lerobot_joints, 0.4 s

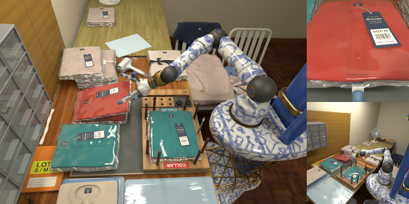R joints 80 81 79 120 37 -44 13, 629 -166 107, 83 -6 -56, -34 -85 -41, 142, tips 0 -111 127, 97 56 127, -12 7 146. Torso joints 499. Base. Camera 609 549 856, -12 -66 -74, -99 11 5
{"j1.pos": 79.5, "j2.pos": 81.2, "j3.pos": 79.0, "j4.pos": 120.0, "j5.pos": 37.3, "j6.pos": -44.2, "j7.pos": 13.4, "grip.pos": 100, "thumb_x.pos": 0.0, "thumb_y.pos": -110.6, "thumb_z.pos": 127.3, "index_x.pos": 96.8, "index_y.pos": 56.2, "index_z.pos": 127.4, "middle_x.pos": -12.1, "middle_y.pos": 7.1, "middle_z.pos": 145.7, "t1.pos": 499.5, "forward.pos": 0.0, "left.pos": 0.0, "turn_left.pos": 0.0}

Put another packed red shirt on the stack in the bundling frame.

{"j1.pos": 79.6, "j2.pos": 81.2, "j3.pos": 79.0, "j4.pos": 120.0, "j5.pos": 37.4, "j6.pos": -44.1, "j7.pos": 13.4, "grip.pos": 67, "thumb_x.pos": 0.0, "thumb_y.pos": -65.1, "thumb_z.pos": 151.1, "index_x.pos": 65.0, "index_y.pos": 37.2, "index_z.pos": 148.7, "middle_x.pos": -14.3, "middle_y.pos": 8.0, "middle_z.pos": 147.6, "t1.pos": 499.5, "forward.pos": 0.0, "left.pos": 0.0, "turn_left.pos": 0.0}
